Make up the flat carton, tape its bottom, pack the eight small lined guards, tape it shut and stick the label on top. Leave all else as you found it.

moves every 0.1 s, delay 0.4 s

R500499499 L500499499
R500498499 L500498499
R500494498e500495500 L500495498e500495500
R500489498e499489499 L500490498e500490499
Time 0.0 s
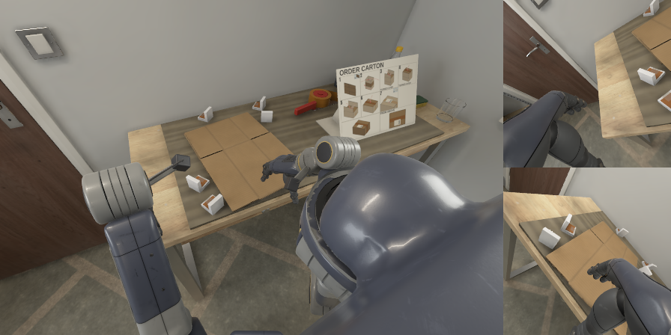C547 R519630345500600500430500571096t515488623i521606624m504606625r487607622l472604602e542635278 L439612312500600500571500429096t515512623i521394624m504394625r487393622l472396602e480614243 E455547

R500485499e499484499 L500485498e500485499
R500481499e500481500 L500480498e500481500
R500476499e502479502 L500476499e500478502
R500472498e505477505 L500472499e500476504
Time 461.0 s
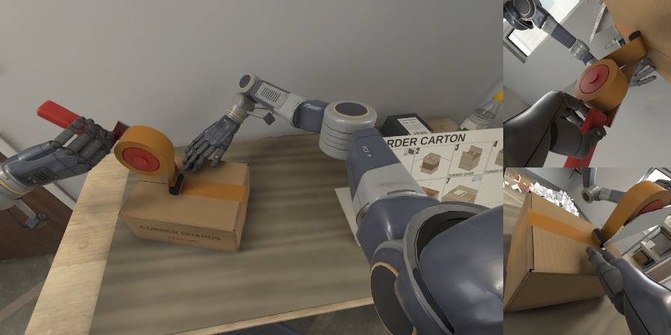C550 R474629359484597485430478432030t556604574i526643597m504654601r482644598l461623585e546573330 L420577332522494597403513523008t534463622i526432627m504448622r488448620l473444609e391611220 E480550

R500507498 L479504504
R501508498m502491509 L480504504500500501500
Ri500498503m502491510 L480503503m500504498r500501500
R500508498 L480503503
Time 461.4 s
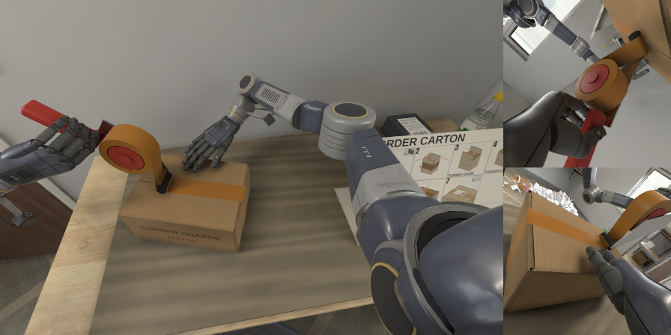C550 R474629359483597484430477432030t556604574i526643596m504655601r483645597l461623585e546573330 L411577334522494597404514523008t534463622i526432627m504448622r488449620l473444609e390610223 E480550

R500509498m502490511 L479503503e498496511
Ri500497504 L481504503500499502500r500499500
Rm502489512 L489504503r500498501
Rm502488512
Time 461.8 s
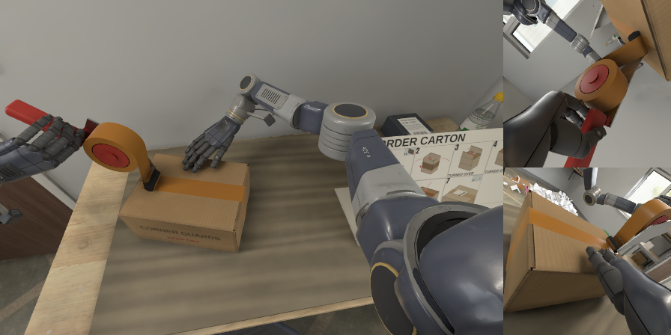C550 R474630359482597484430476432030t556604574i527644596m504655600r483645597l461623585e546573330 L402578335522494597404516523008t534463622i526432627m505448622r488448620l473444609e390609226 E480550

L500502500500500502500r500501500
Lr500500499
Rm502488512 L500503500
Ri500498503 L496503501
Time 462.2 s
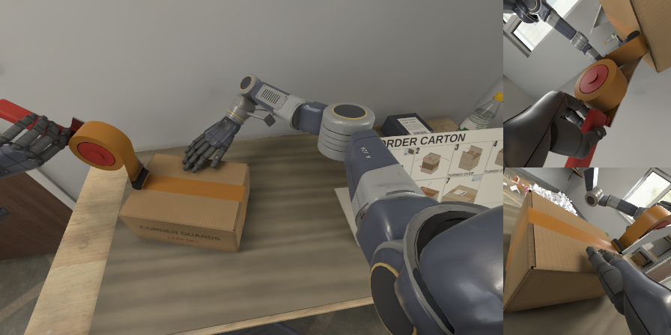C550 R474630359482597484431476432031t556604574i527644596m504655600r483645597l461623585e545574330 L395578336521494597404516522008t534463622i526432627m505448622r488449620l473444609e389607229 E480550

Rm502487513 L493503501499500502500r500502499
Ri501498502 L493504501498499497500
Ri500497503r500498503 L495506501497499492500
Ri500498502 L497508502496499488500
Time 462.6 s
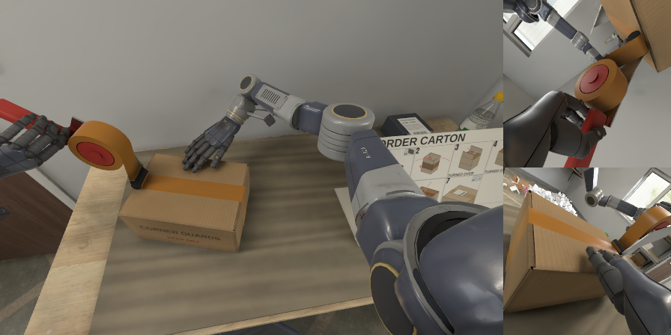C550 R474630359482597484431475432030t556604574i527644597m504655600r483645597l461623585e545574330 L394578336521494597404517522008t534463622i526432627m505448622r488448620l473444609e389607230 E480550

Rm502486514 L498508502496498486500e513513504
Ri500497503r499499501 L498508501495498485500e514514503
L498508501495499485500t482463479i493530488m500508496
Rm501486514 L499508501495499485500i492531487m501509495
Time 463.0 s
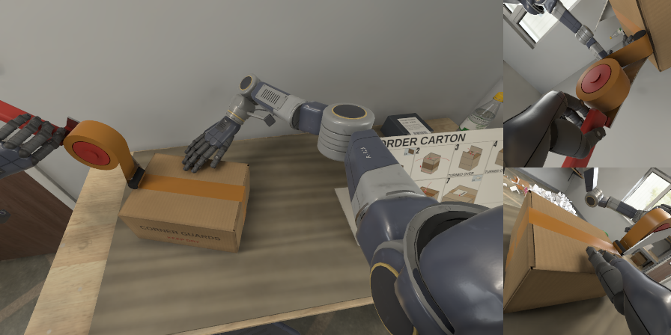C550 R474630359482597483431475432030t556604574i527644597m504654600r483645597l461623585e545574330 L391579337520495598406527521009t533464622i526432627m505446623r488450619l473444609e389608230 E480550

Rr500499501 L499508501495498485500m501511494r500500501
Rm501485514 L498506501495498485500
L497506501495499484500
L497506501495499484500t486460478i493527488r500501500
